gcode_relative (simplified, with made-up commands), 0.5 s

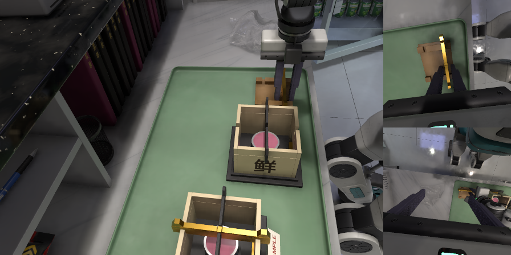R 318 -194 327, 0 0 -100, 0 100 0, 128. L 368 -13 27, 0 0 -100, -100 -2 0, 22. Base. Camera 430 560 529, 21 -65 -73, -97 -20 -11

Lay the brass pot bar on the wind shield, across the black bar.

T2 G91 G1 X0.2 Y0.5 Z11.2 A0.0 B0.1 C-0.2 S0.0
